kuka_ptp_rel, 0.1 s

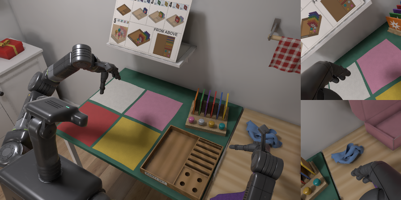R joints 58 80 -18 89 89 -69 69, 559 -484 205, 39 69 -61, 71 -64 -27, 96, tips 15 -12 123, 21 106 124, 4 106 125, -13 107 122, -28 104 102. L joints 117 29 -57 98 73 -113 60, 515 116 312, 0 0 -100, -100 0 0, 96, tips 15 12 123, 21 -106 124, 4 -106 125, -13 -107 122, -28 -104 102. Torso joints 151. Base. Camera -94 -475 956, 63 40 -67, 51 -86 -3

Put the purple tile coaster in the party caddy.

R: PTP_REL {A1 4.70, A2 -4.39, A3 -5.55, A4 -0.40, A5 -5.15, A6 -0.53, A7 3.88}
